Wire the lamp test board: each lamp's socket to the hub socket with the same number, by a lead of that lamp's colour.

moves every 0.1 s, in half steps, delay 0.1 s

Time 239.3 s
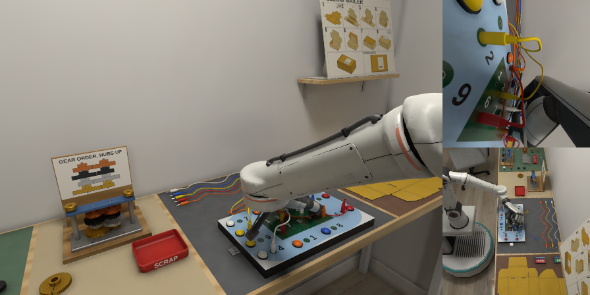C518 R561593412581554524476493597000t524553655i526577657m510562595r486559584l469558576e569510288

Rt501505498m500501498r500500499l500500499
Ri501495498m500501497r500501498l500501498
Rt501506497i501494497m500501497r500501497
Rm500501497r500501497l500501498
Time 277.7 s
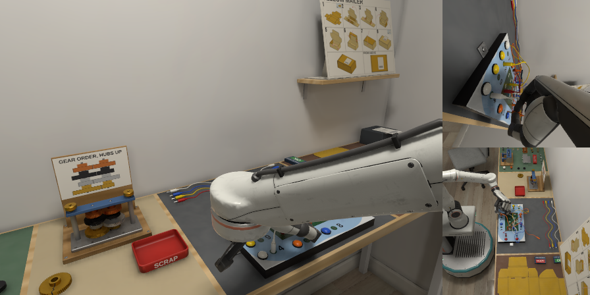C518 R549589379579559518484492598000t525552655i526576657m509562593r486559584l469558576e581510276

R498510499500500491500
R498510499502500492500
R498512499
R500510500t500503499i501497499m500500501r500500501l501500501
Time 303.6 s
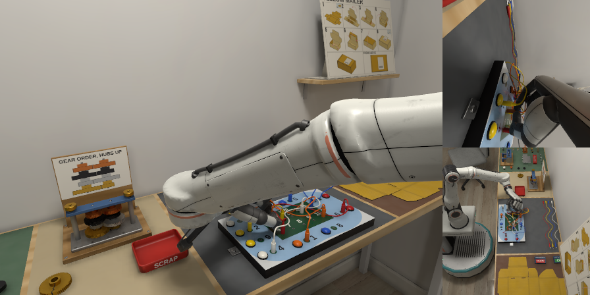C518 R533593395581557514493487599000t522556654i527576655m509563590r486559580l469559573e558512294

Rr500502499
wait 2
R506508497t504509496i502490496
R506504497i502491496
R506502497t503505498i501495498m500500503r499499502l501499502
R506500497498500499500t502498500i499503500m500499508r500498505l501498503
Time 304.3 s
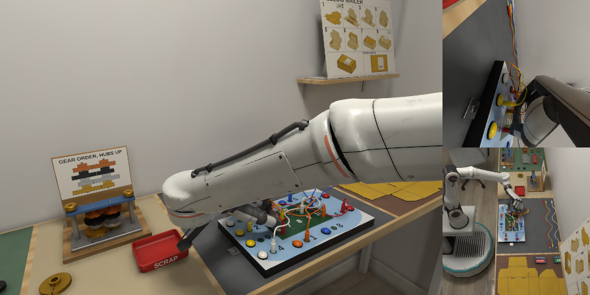C518 R533592395581557513493487599000t523556654i527576656m509564589r486561579l469559572e558512294

Rt501493501i498508501m500498514r500495510l501497510
R505500498t501492501i498509501r500497511
R496496500i499507501l500499506
R485490499i500503500m500500503r500501504l500500503
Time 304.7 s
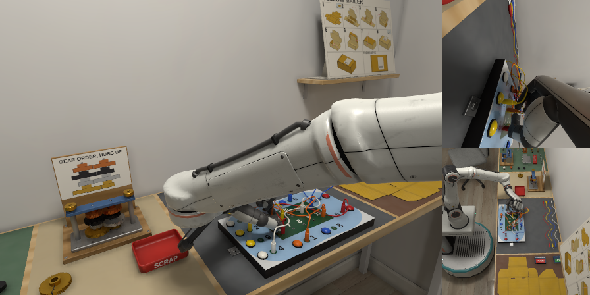C518 R533592395581557513493488599003t524549655i525585657m509562603r486557591l469556582e559512294

R477470497i500500499r500500502
R475448496499500502500t500498500i500501500
R481430497498496512500r500500501l501499501
R491426500496494525500
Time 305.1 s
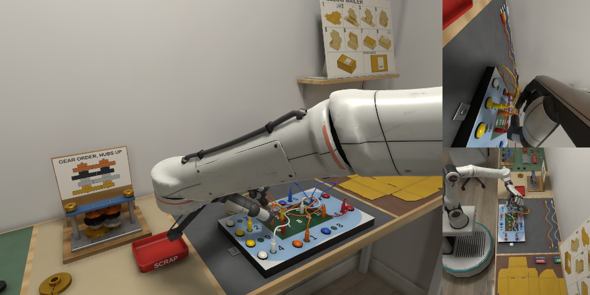C518 R528585394580558513492489599006t524547655i525587656m509562605r486557594l469556584e558512294

R491430509494492533500
R481444519493490535500
R467460533494490537500
R458476541494490537500
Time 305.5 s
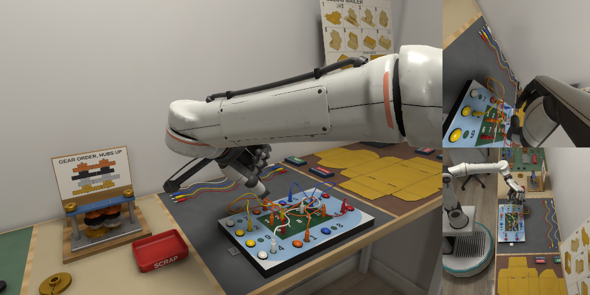C518 R523572397564576514488491599007t524546655i525587657m509562605r486557594l470555585e566510288

R451484547492490537500
R449488546492490537500
R448492548493490539500
R450498548493490539500
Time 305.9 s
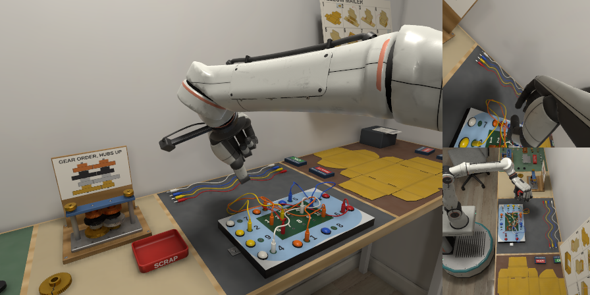C518 R511570407540591512484494598007t524546655i525587657m509562605r486557594l470555585e565510291

R452506549491490538500
R450514548491490538500
R450524548491492538500
R450530548491492538500
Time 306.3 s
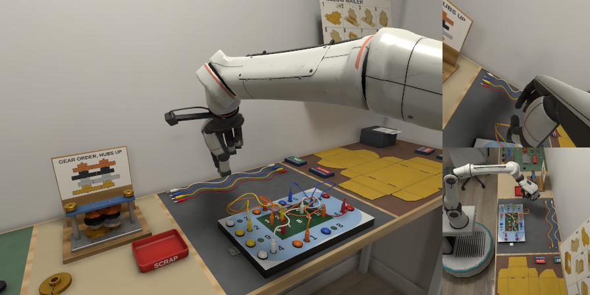C518 R498572418513599507478496597007t524546655i525587657m509562605r486557594l470555585e562512297

R450540548491492538500
R450548548491494538500
R451552547490494537500
R453556548488492537500
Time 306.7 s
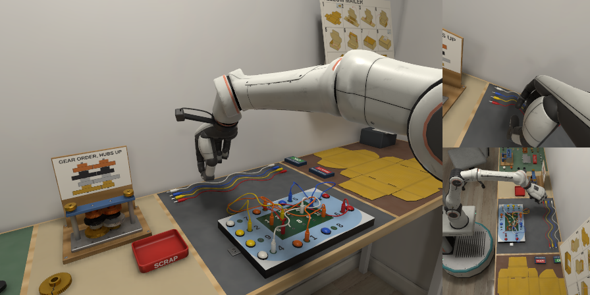C518 R485581428486599499473497596007t524546655i525587657m509562605r486557594l470555585e559514307

R456558545488494537500
R462560539487494538500
R476560524487494538500
R492556512487496534500
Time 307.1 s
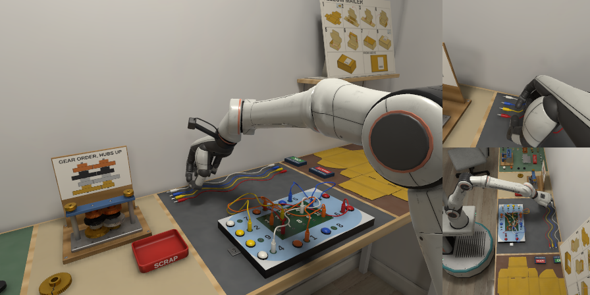C518 R474593437462591487468500595007t524546655i525587657m509562605r486557594l470555585e555520320

R501544503492498525500
R503530499495498518500
R502514496497500510500
R501504498
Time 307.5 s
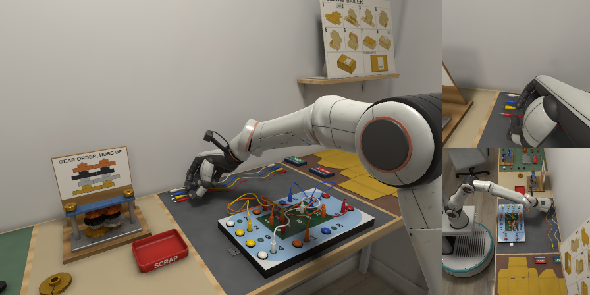C518 R473601437448583481466500594007t524546655i525587657m509562605r486557594l470555585e557523326

hold
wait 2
R493500492505500503500
R483502485513502505500
R477508479520502506500
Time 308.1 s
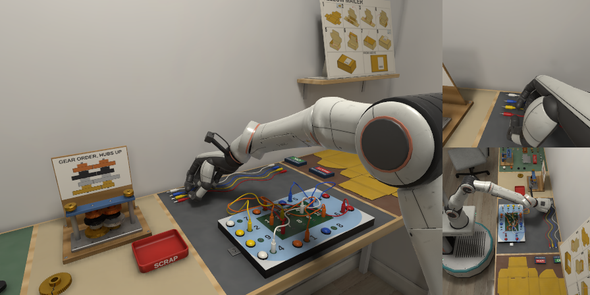C518 R472601437446583482466498594007t524546655i525587657m509562605r486557594l470555585e557523326

R476514476520504506500
R490518481
R503518486497502501500
R511510488486500497500
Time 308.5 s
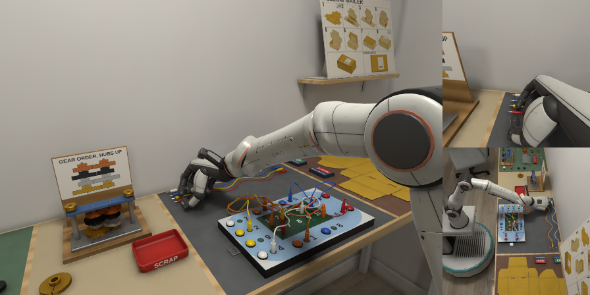C518 R467604433444582494468486594007t524546655i525587657m509562605r486557594l470555585e556520321

R513508484480498494500
R511506483483498493500t499497501
R509506487489500494500t499496501i500501500
R505506491493500496500t499497501
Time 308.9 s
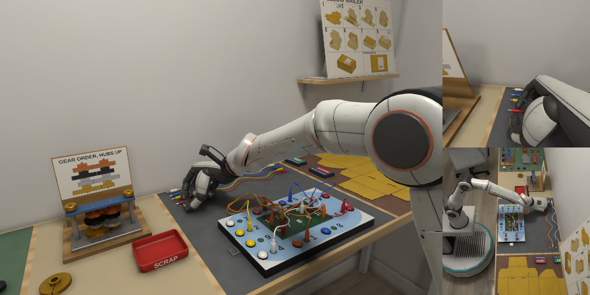C518 R470605430446583485468497595006t525547654i525588657m509562605r486557594l470555585e557520321

Ri499501500
hold
Rt499502501i500498500
Rt499505500i500495500
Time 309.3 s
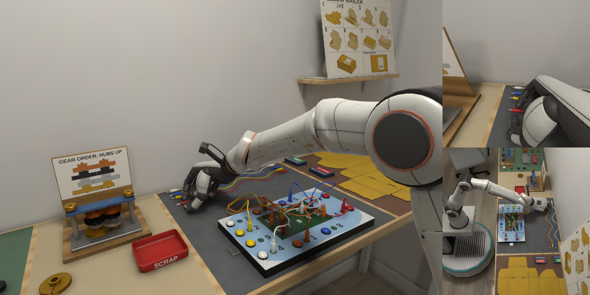C518 R470605429447583483468500595008t525545654i525588656m509562605r486557594l470555585e557520321

hold
Ri500495500
Rt499502500i500495500
Rt499502500
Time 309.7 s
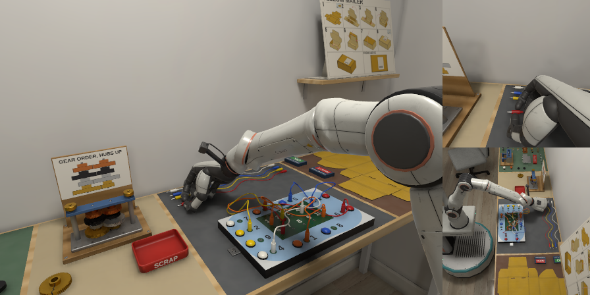C518 R470605429447583482468500595002t525549654i525583657m509562605r486557594l470555585e557520321

Rt499503500i500495500
Rt499503500i500495500
Rt499504500i501495500
Rt499501500i500498499r500500499l500500499
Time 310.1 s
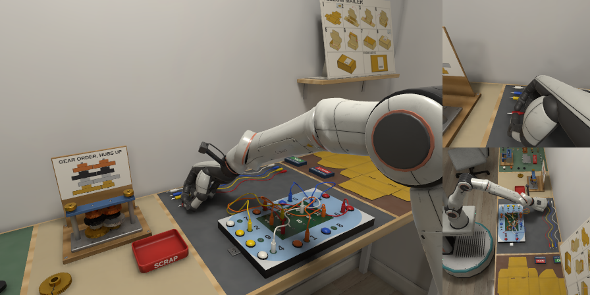C518 R470605429447583482468500595000t525551654i526579657m509562605r486557594l470555585e557520321

Rt500504498i501496497m500500497r500500497l500501497
Rt500507497i501493496m500499495r500500496l501501496
Ri501494497r500500496l501501496
Rm500500495r500500496l501501496
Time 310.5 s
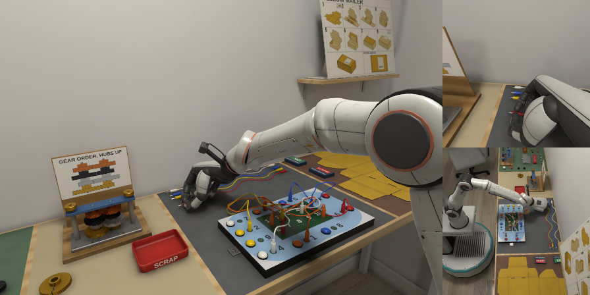C518 R470605429447583482468500595000t525552654i526577656m509562602r486557592l470556582e557520321

Rm500500495r500500496
Rr500501496l501501497
Rm500500496r500501496l500501497
Rm500500496r500501496l500501497
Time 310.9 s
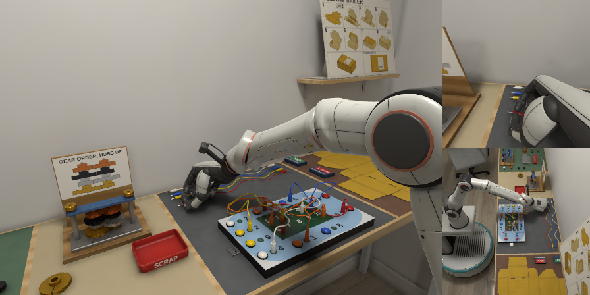C518 R470605429447583482468500595000t525552654i526577656m510561596r486557587l470557578e557520321

hold
Rm500501496r500501496l500501497
hold
R500500496502500496500
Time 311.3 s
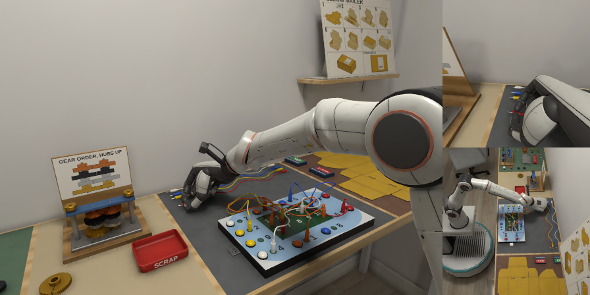C518 R470605429447583482468500595000t525552654i526577656m510561592r486558583l469558575e557520321

R500492496505502491500m499502499r499502498l500500499
R502478492507504483500
R508464488508506475500
R528456472512508472500
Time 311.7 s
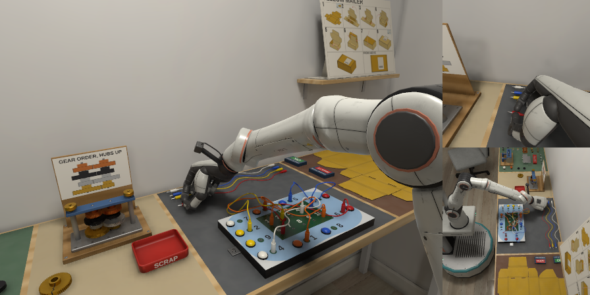C518 R471604429453587485469500595000t525553654i526577656m509564589r486560580l469559573e556519319

R547454452511506474500
R561456439508504475500
R567460436506506476500
R568462434506506476500
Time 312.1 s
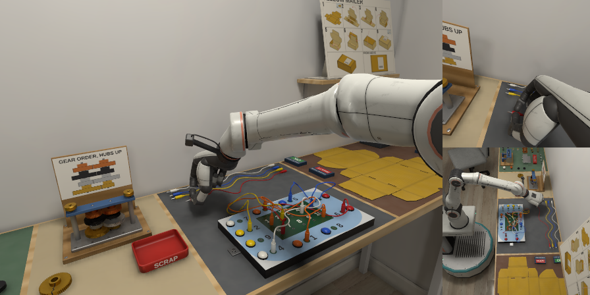C518 R480595420469595494474498597000t525553654i526577656m509564589r486560580l469559572e561513305

R569460432506504476500
R571460433505504478500
R571462433503504477500
R569462432504504475500
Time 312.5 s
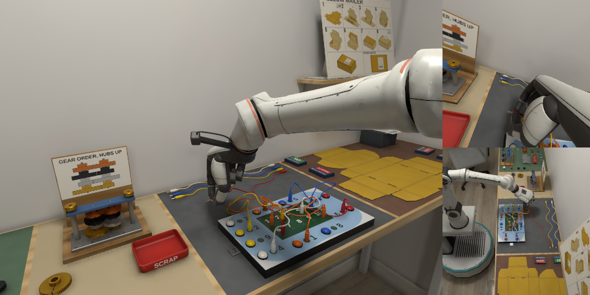C518 R496587406484599501478496597000t525553654i526577656m509564589r486560580l469559572e570510287

R568462434503506477500
R568462434501506476500
R569464437502506474500
R569466446503506472500
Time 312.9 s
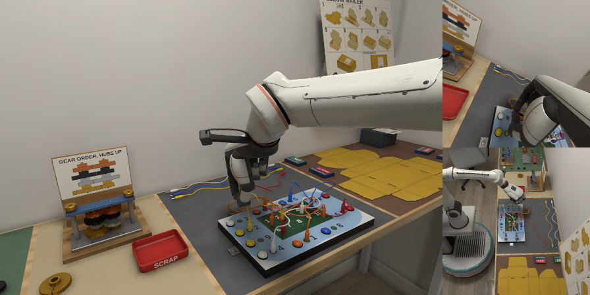C518 R511580392500600505482495598000t525553654i526577656m509564589r486560580l469559572e580511272

R572470461503508468500
R564482490503508463500
R552494518503510463500
R545502539504510462500
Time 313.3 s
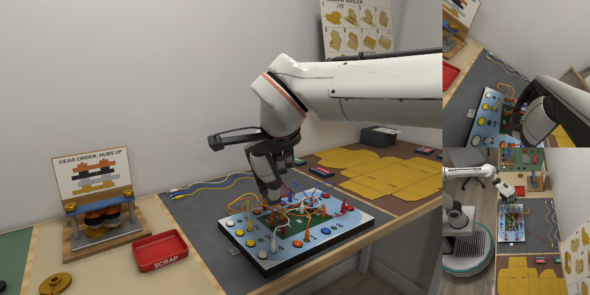C518 R527573384522597509486494599000t525553654i526577656m509564589r486560580l469559572e586512266

R542504549504510462500
R540508552504510462500
R539508552504510462500
R538514549504512462500
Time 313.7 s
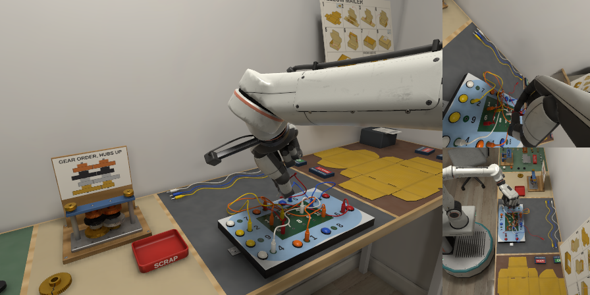C518 R537574393547588509492494599000t525553654i526577656m509564589r486560580l469559572e579510275

R533522544505510464500
R524538533504510466500
R515552519503508468500
R505556507503506472500
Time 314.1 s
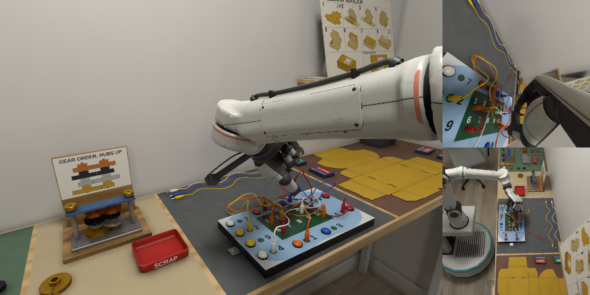C518 R545578402568573506498493600000t525553654i526577656m509564589r486560580l469559572e570510287

R501550503504506479500
R502538501502504488500
R503524499500502491500
R501510498
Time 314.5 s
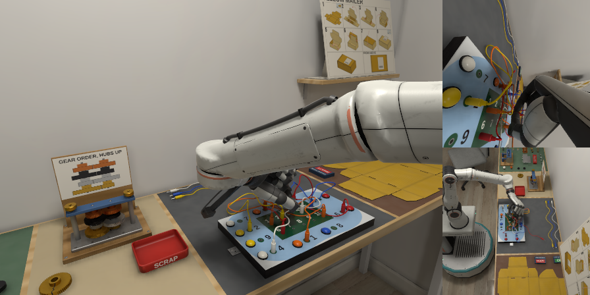C518 R546588403579561504501492600000t525553654i526577656m509564589r486560580l469559572e562511295

Rt500504498i501496498r500501499
Rt500502499i501498499m500500501r500501501l501500501
Rm500499503r500500502l501499502
Rm500499504r500499503l501499503
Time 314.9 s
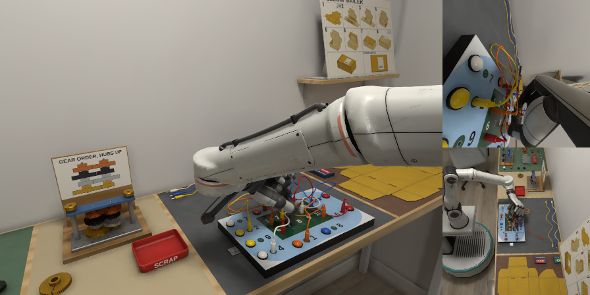C518 R546589403580559504501492600000t525553654i527577656m509564589r486561580l469559573e561511296

Rm500499504r500499503
hold
hold
R500506496502500492500
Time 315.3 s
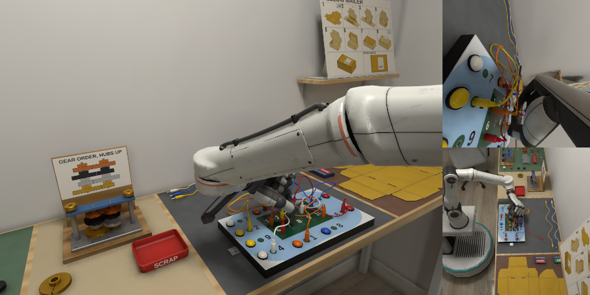C518 R546589403580559504501492600000t525553654i527577656m509563594r486560583l469558575e561511296

R499512493503502486500
R498516495501502489500i500497499l501499501
R502516501500500496500t500503499l501500500
R507510508m500500499r500500499
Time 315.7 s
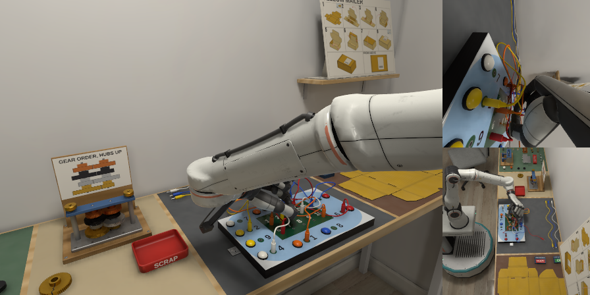C518 R546591403584554504501491600000t525553654i527577656m509563594r486560583l469558576e559512298

R510504516
R510500519m500500501r499500500
R513500518m500500501r500500501l500500501
R513500514t500504498i500496498l501500500
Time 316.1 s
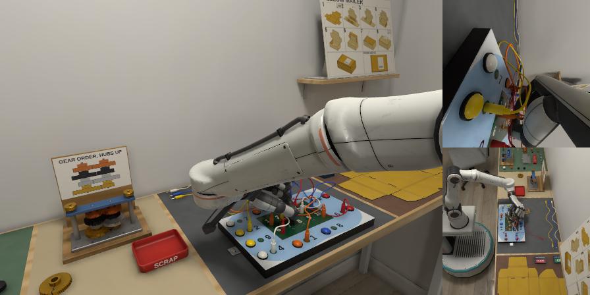C518 R548592406584553504501491600000t524553655i527577657m509563594r486560583l470558576e558513300

R510498507t500503499m500500499r500500499l500500499
R503496499i500497499l501500499
R497496494r499500500
R491496486m500500501r500500501l501500501
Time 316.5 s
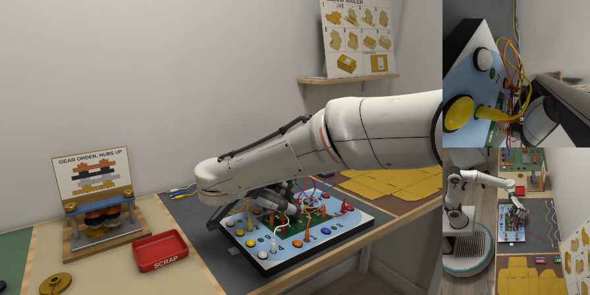C518 R549592407584554504501491600000t524553655i526577657m509562594r486559583l469558575e558513300

R489496483
R491494482
R495492484
R498492490
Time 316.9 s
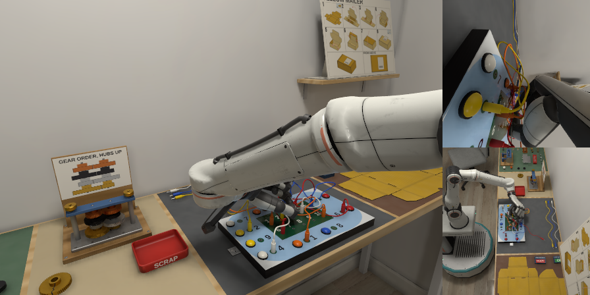C518 R547592404584554504501490600000t524553655i526577657m509562594r486559584l470558576e558512299

hold
hold
hold
hold
R501502498
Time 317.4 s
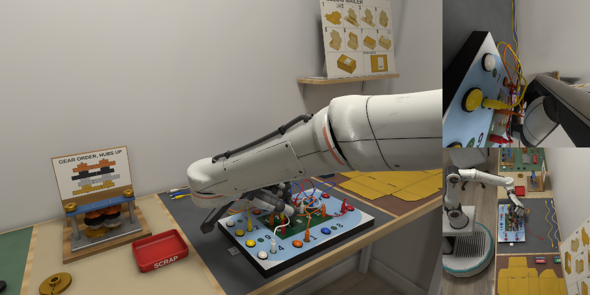C518 R546591403584554504501491600000t524553655i526577657m509562594r486559584l470558576e558512298

R501506498
hold
R503502499
R503504499
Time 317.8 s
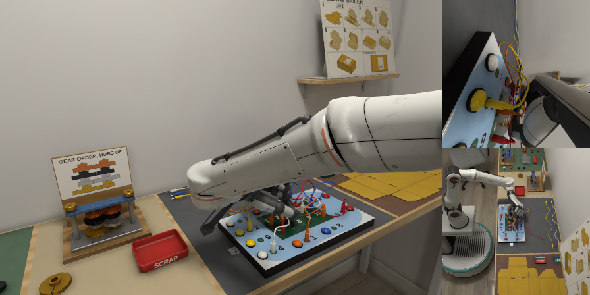C518 R546592403584553504501491600000t524553655i526577657m509562594r486560584l470558576e558512298

R503508499
hold
hold
Rt501504498i501496498
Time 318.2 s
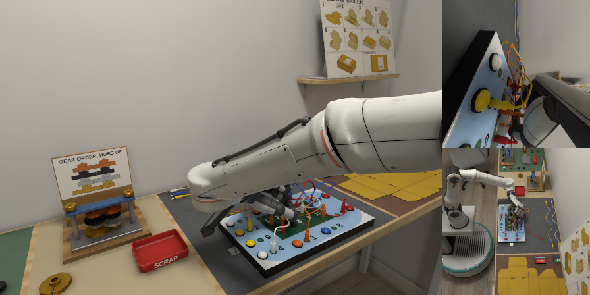C518 R547593403584553504501491600000t524553655i526577657m509562594r486560584l470558576e558512299

Rt501505498m500501499r500500499l500500499
Ri501495497m500501498r500501498l500501498
Rt501506498i501494497m500501497r499501497l500501497
Rt501506497m500501497r499501497
Rt501507497i501493496
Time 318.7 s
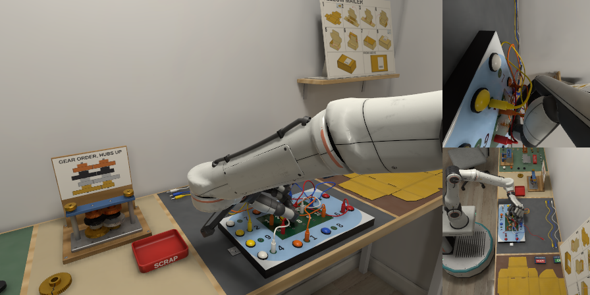C518 R547593403584554504501491600000t524553655i526577657m509563592r486560582l469559574e558512299

R500500500t502508496i502492495m500500499
R499500497502500501500t502513494i502487493
R499502497503500504500t503516492i503485491
R499506497503500504500
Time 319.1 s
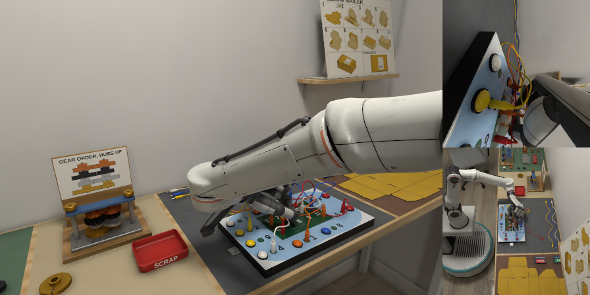C518 R546593403584554504501490600000t524553655i526576657m509564590r485560580l469559573e558512299

R501510498502500501500t503516492i503484491m500500499r500501499
R501512498
R502512496t504516492i502484490l500501499
R502510496
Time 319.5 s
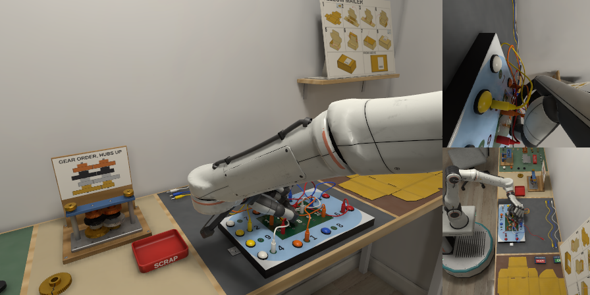C518 R546594403583555506501488599000t522554655i530576657m509564589r486561580l469559573e558512298

hold
hold
hold
hold
